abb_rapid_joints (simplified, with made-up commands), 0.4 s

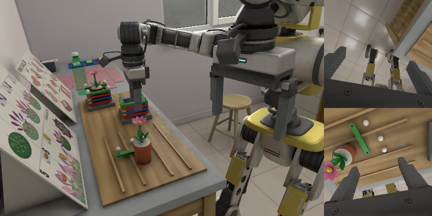R joints 110 57 -95 106 -79 97 72, 427 -257 1054, 5 -2 -100, -37 -93 0, 70. L joints 130 30 -109 87 -57 95 -128, 447 140 1152, 0 0 -100, 0 -100 0, 110. Torso joints 405. Base. Camera 770 340 1355, -54 -72 -43, -78 62 -7
T_ROB_R: MoveAbsJ [109.7,56.5,-95.1,106.5,-79.3,97.1,72.0], v10, fine, tool0;
T_ROB_R: g_MoveTo 70.0;
T_ROB_L: MoveAbsJ [129.7,30.3,-108.6,86.9,-56.7,95.2,-127.5], v10, fine, tool0;
T_ROB_L: g_MoveTo 110.0;
Set_torso [405.2];
Set_base [0.0,0.0,0.0];

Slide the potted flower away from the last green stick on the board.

T_ROB_R: MoveAbsJ [107.8,38.7,-93.8,91.2,-76.2,97.2,74.9], v300, fine, tool0;
T_ROB_L: MoveAbsJ [129.7,30.3,-108.6,86.9,-56.7,95.1,-127.5], v10, fine, tool0;
Set_base [-0.1,0.0,0.0];
